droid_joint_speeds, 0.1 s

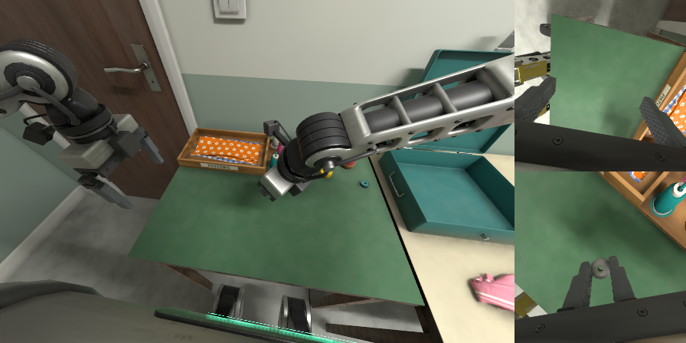R joints 106 22 -113 123 -106 52 52, 358 17 894, 22 32 -92, 82 -57 0, 23. L joints 82 84 -74 134 -81 92 -39, 301 287 950, 0 -10 -99, 100 1 0, 110. Torso joints 370. Base. Head 9 50. Camera 116 12 1239, 64 10 -76, 15 -99 0

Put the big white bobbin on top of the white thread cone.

[-0.02, -0.07, 0.05, -0.76, 0.46, 0.00, -0.47, 0.83, -0.01, 0.00, -0.01, 0.00, -0.01, -0.01, 0.00, 0.00, 0.004, 0.000, 0.000, 0.00, 0.00, 0.00]
